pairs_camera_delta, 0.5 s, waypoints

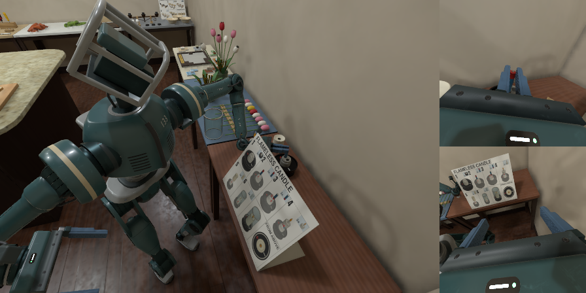R -261 244 443, 85 21 48, 25 65 -72, 110. L 317 13 994, 96 11 -25, -26 66 -71, 13. Base. Camera 817, 1 -73 -68

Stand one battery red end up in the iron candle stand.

R: position x=+0 y=+0 z=+0 | L: position x=-1 y=+10 z=+9 grip=-12 | base forward=+0 left=+0 turn_left=+0.0
